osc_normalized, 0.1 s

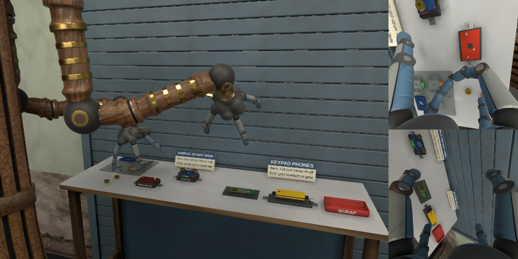R 609 -421 350, 73 34 -59, 64 -63 43, 195, tips 0 -110 179, 109 0 179, 0 109 179, -109 0 179. L 520 54 97, 23 -9 -97, -49 -87 -4, 6, tips 0 13 163, 128 0 172, 0 -13 163, -121 0 174. Base. Camera -328 -1056 571, 73 65 -23, 66 -75 0

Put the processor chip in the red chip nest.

[0.000, -0.002, -0.001, 0.000, 0.000, 0.000, -1.00, 0.000, 0.000, 0.000, 0.000, 0.000, 0.000, 0.000, 0.000, 0.000, 0.000, 0.000, 0.000, -0.011, -0.043, -0.021, -0.012, 0.048, 0.107, 1.00, 0.000, 0.000, 0.000, 0.000, 0.000, 0.000, 0.000, 0.000, 0.000, 0.000, 0.000, 0.000, 0.000, 0.000, 0.000]
